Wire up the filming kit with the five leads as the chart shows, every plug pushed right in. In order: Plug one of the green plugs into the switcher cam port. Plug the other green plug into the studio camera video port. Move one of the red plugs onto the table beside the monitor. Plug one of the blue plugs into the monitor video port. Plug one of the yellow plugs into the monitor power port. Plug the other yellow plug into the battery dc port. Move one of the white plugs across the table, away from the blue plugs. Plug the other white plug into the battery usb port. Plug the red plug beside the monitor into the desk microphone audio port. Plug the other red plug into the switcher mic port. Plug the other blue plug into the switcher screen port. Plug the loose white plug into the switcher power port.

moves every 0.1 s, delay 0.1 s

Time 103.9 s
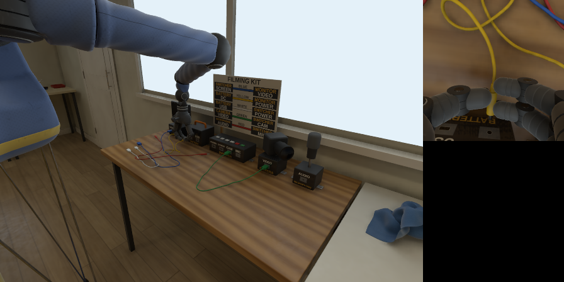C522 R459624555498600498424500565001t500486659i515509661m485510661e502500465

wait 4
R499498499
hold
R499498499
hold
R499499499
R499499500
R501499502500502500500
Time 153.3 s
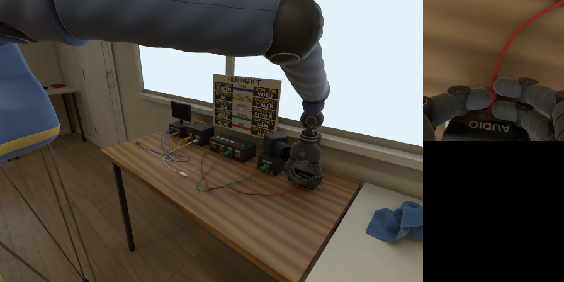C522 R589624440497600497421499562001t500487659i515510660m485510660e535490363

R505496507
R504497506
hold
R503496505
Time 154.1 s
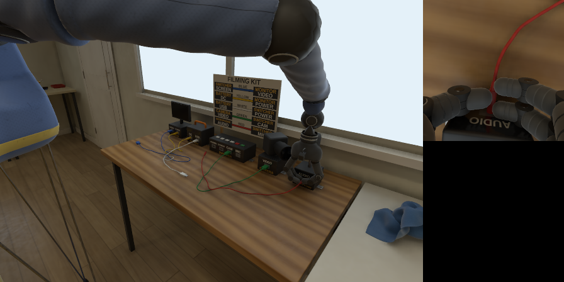C522 R590624441497600497421500562001t500487659i515510660m485510660e535490364

R499496500t500506496i500495497m500494497
Rt500499500i500501500m500501500
Rt500498500i500502500m500502500
R499497501t500497500i500503500m500503500
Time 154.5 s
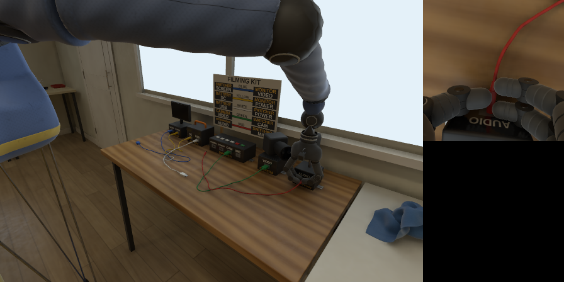C522 R590624441497600497421499561002t500486659i515511660m485510661e535490364

Rt500496500i500504500m500504500
Rt500494500i500507500m500509500
Rt500496500i500506500m500510500
Rm500509500
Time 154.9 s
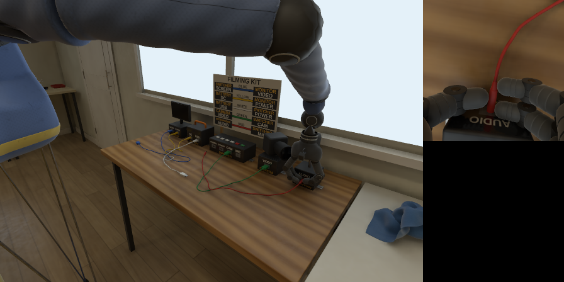C522 R590624441497600497421499561013t500481659i515516660m485516660e535490364

Rm500506500
hold
R498495499
R498492499t500498500i500502500m500502500
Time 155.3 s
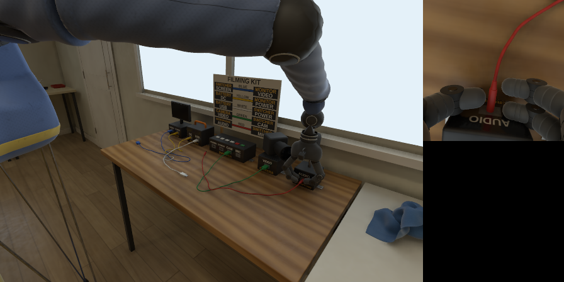C522 R590624442497600497421499561019t500479659i515519660m485523660e535489363

R495485496m500500499
R491479492i500502500m500498500
R488472488504500497500
R484468485508499494500
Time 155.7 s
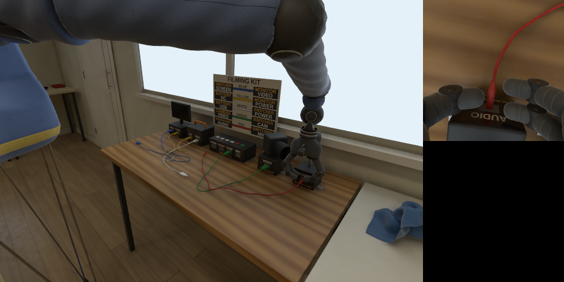C522 R588617440498600498421500562021t500478659i515520660m485523660e534486354

R477469490513498490500m500499500
R465475506518497488500
R457482520522496487500
R456491530524495486500
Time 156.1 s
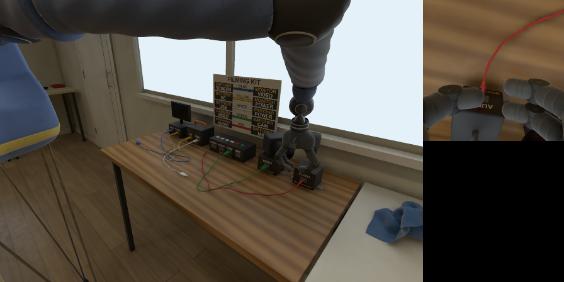C522 R576606440514597519419500559021t500477659i515521660m485521660e527480327

R457498534524495487500
R456501537524494489500
R455502538524493490500
R455501540519492493500
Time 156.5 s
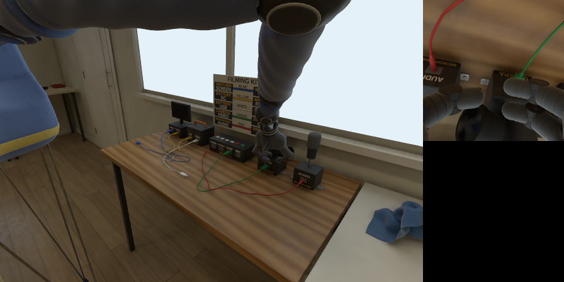C522 R558605456528582550414498552021t500477659i515521660m485521660e523478319

R453500542514492496500
R452501545509491499500
R452501545504491501500
R452501546501491503500e513513537
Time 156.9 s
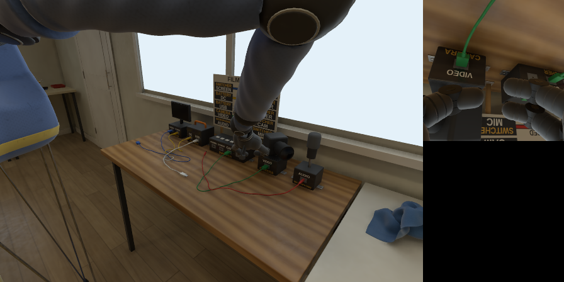C522 R539605475525571566409494541021t500477659i515521660m485521660e527483328

R453500546499491503500
R450498550493490504500
R451499549486491505500
R459499541482493505500
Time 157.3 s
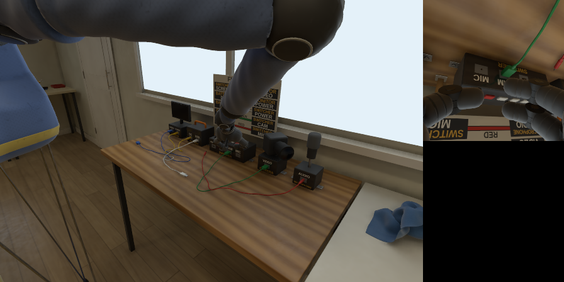C522 R519606495513576564405491529021t500477659i515521660m485521660e533488350

R466498535480495504500
R469497531480496503500
R472499529479496502500
R474502526479497502500
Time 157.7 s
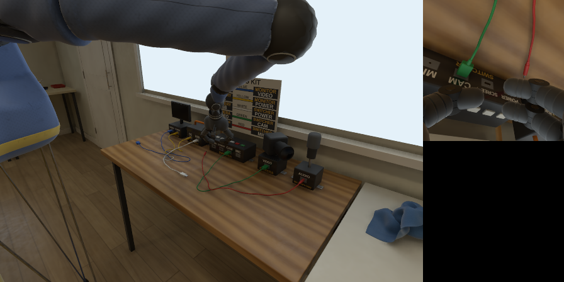C522 R504607510503591542403493523021t500477659i515521660m485521660e535490382

R476504525479498501500e489498586
R478508523479498500500e484498585
R479515521479498499500e478502584
R484520516482498499500e477508570
